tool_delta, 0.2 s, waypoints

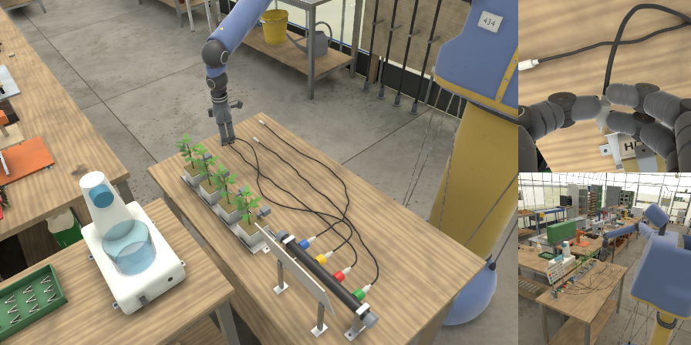R -204 901 1187, -2 100 -2, 31 -1 -95, 3, tips 0 -14 158, 15 10 159, -15 12 159. Base. Camera 1849, -5 67 74, 100 8 0

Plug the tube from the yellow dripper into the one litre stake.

R496528505500499466497t500511494i500492496m500490495 B500500500
